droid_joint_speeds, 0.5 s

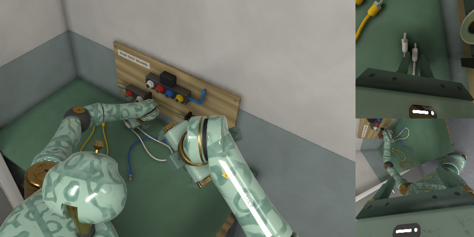R joints 145 29 -66 96 -82 111 -127, 328 -30 1326, 12 52 -85, 4 -86 -52, 110. L joints 86 54 -93 63 -151 92 77, 576 565 800, 4 52 -85, 100 -8 0, 26. Torso joints 248. Base. Camera 8 -418 1943, 45 55 -70, 79 -61 2

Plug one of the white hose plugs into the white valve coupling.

[0.00, 0.00, 0.00, 0.00, 0.00, 0.00, 0.00, 0.00, 0.01, 0.00, 0.00, 0.00, 0.00, 0.01, -0.01, 0.77, 0.000, 0.000, 0.000, 0.000]
